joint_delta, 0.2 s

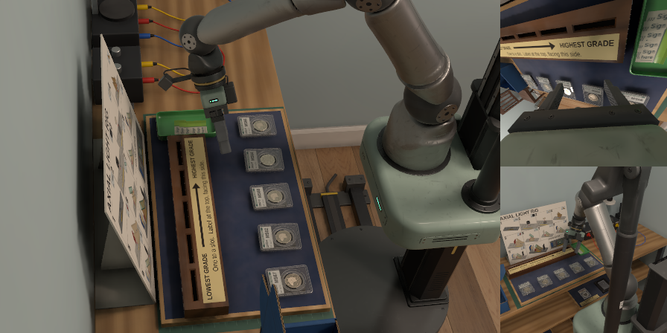R joints -16 29 -33 108 38 73 -35, 471 8 913, -20 43 -88, -6 -90 -43, 78. Torso joints 448. Camera 642 1015 2043, -15 -63 -76, -99 14 7

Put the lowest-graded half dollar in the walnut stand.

R417486506509456486608500
